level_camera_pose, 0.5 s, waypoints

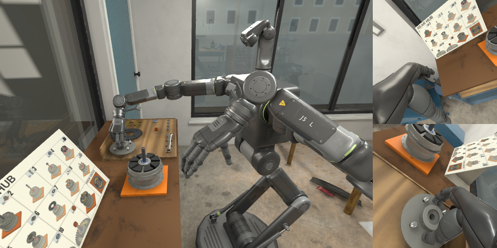R -344 561 945, -1 100 0, 5 0 -100, 72, tips 15 3 125, 24 90 125, 7 91 125, -10 40 66, -21 40 59. L 53 316 426, 0 100 1, 97 0 23, 96, tips 15 12 123, 21 -106 124, 4 -106 125, -13 -107 122, -28 -104 102. Base. Camera 617, 0 43 90, 100 0 0
R414640486499600500505500400072t500500500i500500500m500500500r500500500l500500500 L513579356500600501597500523096t500500500i500500500m500500500r500500500l500500500 B500500500

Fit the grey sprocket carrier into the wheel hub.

R414641486499600500505500400072l500500499 L513579356500600500597500523096
